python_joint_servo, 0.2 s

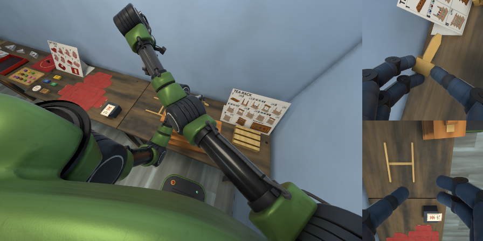R joints -54 73 49 -30 -93 -139, 554 336 1322, 0 0 -100, -100 -6 0, 34, tips 0 -26 145, 12 25 147, -12 25 147. L joints -6 14 108 28 -109 8, 628 65 1088, 71 -43 -56, -68 -19 -71, 11, tips 0 18 145, 12 -17 147, -12 -4 146. Torso joints 730. Base. Camera 98 25 1720, 48 17 -86, 33 -94 0
right.servo_j([-0.944, 1.276, 0.849, -0.523, -1.625, -2.424])
right.gripper.move(0.034)
right.move_thumb(0.000, -0.026, 0.145)
right.move_index(0.012, 0.025, 0.147)
right.move_middle(-0.012, 0.025, 0.147)
left.servo_j([-0.108, 0.241, 1.882, 0.488, -1.911, 0.147])
left.gripper.move(0.011)
left.move_thumb(0.000, 0.018, 0.145)
left.move_index(0.012, -0.017, 0.147)
left.move_middle(-0.012, -0.004, 0.146)
torso.move(0.730)
base.move(0.000, 0.000, 0.000)

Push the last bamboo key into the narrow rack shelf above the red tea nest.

right.gripper.move(0.033)
right.move_thumb(0.000, -0.025, 0.145)
left.servo_j([-0.176, 0.249, 1.911, 0.360, -1.913, -0.180])
left.gripper.move(0.000)
left.move_thumb(0.000, 0.013, 0.143)
left.move_index(0.012, -0.008, 0.144)
left.move_middle(-0.012, -0.003, 0.145)
